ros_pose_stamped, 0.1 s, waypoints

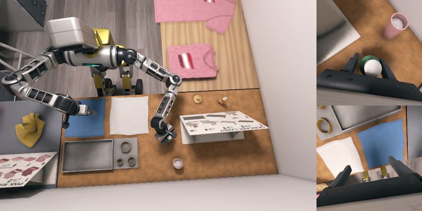R 403 -17 226, 0 0 -100, 0 -100 0, 110. L 523 468 63, 36 38 -85, 73 -68 0, 59. Base. Camera 577 383 1123, -25 1 -97, -2 100 1
right_pose: {position: {x: 0.4032, y: -0.0170, z: 0.2255}, orientation: {x: -1.000, y: 0.000, z: 0.000, w: 0.000}}
right_gripper: {position: 0.1100}
left_pose: {position: {x: 0.5230, y: 0.4678, z: 0.0628}, orientation: {x: -0.882, y: -0.382, z: -0.252, w: 0.107}}
left_gripper: {position: 0.0589}
base: {forward: 0.0000, left: 0.0000, turn_left: 0.000}

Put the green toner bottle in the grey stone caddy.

right_pose: {position: {x: 0.4033, y: -0.0179, z: 0.2255}, orientation: {x: -1.000, y: 0.000, z: 0.000, w: 0.000}}
left_pose: {position: {x: 0.5231, y: 0.4677, z: 0.0622}, orientation: {x: -0.883, y: -0.380, z: -0.253, w: 0.106}}
left_gripper: {position: 0.0237}
base: {forward: 0.0002, left: 0.0001, turn_left: 0.000}
